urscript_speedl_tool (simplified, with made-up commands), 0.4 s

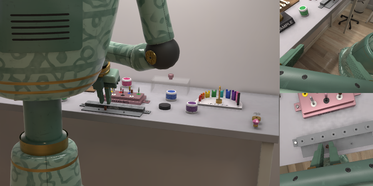R -109 513 1500, 10 93 36, 96 0 -27, 14. L -467 494 1423, 73 63 27, 18 20 -96, 110. Base. Camera 554, 1 31 95, 100 -2 0

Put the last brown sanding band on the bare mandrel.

right: speedl(in_tool([-0.011, 0.002, 0.028, 0.00, 0.00, 0.00]), a=5)
right: rq_move(222)
left: speedl(in_tool([0.000, 0.000, 0.000, 0.00, 0.00, 0.00]), a=5)
left: rq_move(0)
set_base([0.000, 0.000, 0.000])
